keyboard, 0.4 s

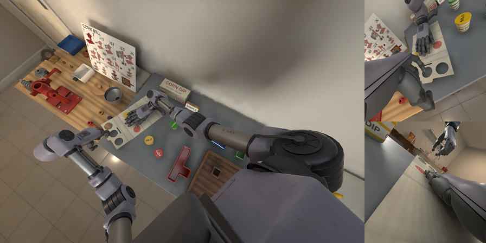R -276 797 267, -36 92 -18, -79 -40 -47, 30, tips 55 104 74, 30 144 96, 5 154 101, -20 144 98, -44 122 85. L -442 665 104, -12 99 -12, -47 -16 -87, 33, tips 15 -13 111, 24 -79 112, 5 -44 74, -11 -40 66, -27 -38 59. Base. Camera 1585, 0 95 31, 100 0 0

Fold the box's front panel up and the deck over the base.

R> x15 L> a3 r7 s40 i9 q10 l8
